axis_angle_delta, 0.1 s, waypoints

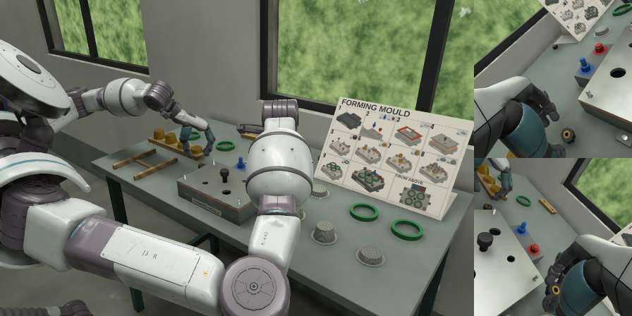R 722 -281 986, 1 0 -100, 77 63 0, 18, tips 22 38 153, 33 75 154, 8 78 154. L 692 99 936, 0 0 -100, -94 33 0, 42, tips 22 -27 153, 34 -89 154, 9 -89 154. Base. Camera 37 -964 1511, 56 70 -44, 78 -63 -3

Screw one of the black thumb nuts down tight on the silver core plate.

right position: 0.7 3.6 -0.6; rotation: 0.43 -0.41 0.80 0.3; gripper: 0.4; thumb: 0.0 2.4 -0.8; index: -0.2 -1.0 -0.3; middle: -0.1 -1.4 -0.6
left position: 0.0 0.0 0.0; rotation: -0.49 -0.24 -0.84 0.7; gripper: 4.2; thumb: 0.0 0.0 0.0; index: 0.0 -0.1 0.0; middle: 0.0 0.0 0.0
base: 0.0 0.0 0.0
